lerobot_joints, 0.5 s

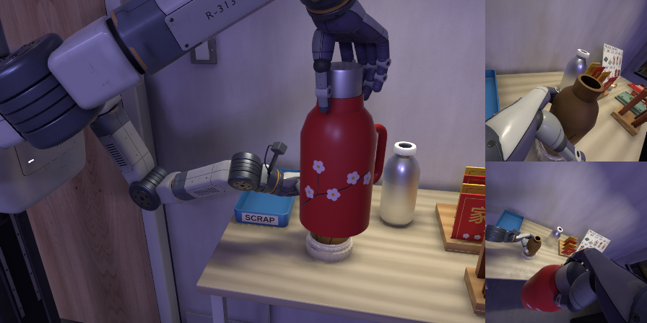R joints 108 10 -74 36 107 -85 -33, 685 -46 1256, 0 0 -100, 42 91 0, 55, tips 15 12 124, 21 82 125, 4 83 125, -12 75 121, -28 78 110. L joints 17 8 -13 100 -28 -65 108, 667 237 901, 78 -25 -57, -30 -95 0, 96, tips 15 18 120, 21 -111 121, 4 -111 123, -12 -112 119, -28 -109 99. Torso joints 703. Base. Camera 716 -630 1430, -26 87 -43, 96 27 -5
{"right_j1.pos": 108.4, "right_j2.pos": 9.7, "right_j3.pos": -74.5, "right_j4.pos": 35.9, "right_j5.pos": 107.2, "right_j6.pos": -85.1, "right_j7.pos": -33.3, "right_grip.pos": 58, "right_thumb_x.pos": 14.5, "right_thumb_y.pos": 11.7, "right_thumb_z.pos": 124.4, "right_index_x.pos": 20.7, "right_index_y.pos": 81.6, "right_index_z.pos": 125.3, "right_middle_x.pos": 3.9, "right_middle_y.pos": 82.7, "right_middle_z.pos": 125.2, "right_ring_x.pos": -12.0, "right_ring_y.pos": 75.1, "right_ring_z.pos": 121.3, "right_little_x.pos": -27.5, "right_little_y.pos": 77.8, "right_little_z.pos": 109.5, "left_j1.pos": 16.8, "left_j2.pos": 7.9, "left_j3.pos": -13.4, "left_j4.pos": 100.3, "left_j5.pos": -27.5, "left_j6.pos": -65.3, "left_j7.pos": 108.4, "left_grip.pos": 100, "left_thumb_x.pos": 14.6, "left_thumb_y.pos": 17.7, "left_thumb_z.pos": 120.2, "left_index_x.pos": 21.2, "left_index_y.pos": -111.2, "left_index_z.pos": 121.2, "left_middle_x.pos": 3.6, "left_middle_y.pos": -111.2, "left_middle_z.pos": 123.0, "left_ring_x.pos": -12.4, "left_ring_y.pos": -111.7, "left_ring_z.pos": 118.7, "left_little_x.pos": -28.2, "left_little_y.pos": -108.7, "left_little_z.pos": 99.1, "t1.pos": 702.6, "forward.pos": 0.0, "left.pos": 0.0, "turn_left.pos": 0.0}

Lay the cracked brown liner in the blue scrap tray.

{"right_j1.pos": 108.5, "right_j2.pos": 9.8, "right_j3.pos": -74.5, "right_j4.pos": 36.2, "right_j5.pos": 107.2, "right_j6.pos": -85.1, "right_j7.pos": -33.2, "right_grip.pos": 42, "right_thumb_x.pos": 16.5, "right_thumb_y.pos": 57.9, "right_thumb_z.pos": 110.4, "right_index_x.pos": 19.8, "right_index_y.pos": 54.9, "right_index_z.pos": 119.3, "right_middle_x.pos": 4.6, "right_middle_y.pos": 67.6, "right_middle_z.pos": 122.2, "right_ring_x.pos": -11.6, "right_ring_y.pos": 70.0, "right_ring_z.pos": 120.4, "right_little_x.pos": -27.5, "right_little_y.pos": 77.7, "right_little_z.pos": 109.5, "left_j1.pos": 16.8, "left_j2.pos": 7.9, "left_j3.pos": -13.5, "left_j4.pos": 100.4, "left_j5.pos": -27.6, "left_j6.pos": -65.3, "left_j7.pos": 108.4, "left_grip.pos": 86, "left_thumb_x.pos": 14.7, "left_thumb_y.pos": 5.8, "left_thumb_z.pos": 124.5, "left_index_x.pos": 21.1, "left_index_y.pos": -95.0, "left_index_z.pos": 125.3, "left_middle_x.pos": 3.7, "left_middle_y.pos": -96.3, "left_middle_z.pos": 125.0, "left_ring_x.pos": -12.3, "left_ring_y.pos": -91.9, "left_ring_z.pos": 121.5, "left_little_x.pos": -27.2, "left_little_y.pos": -93.4, "left_little_z.pos": 107.7, "t1.pos": 702.7, "forward.pos": 0.0, "left.pos": 0.0, "turn_left.pos": 0.0}
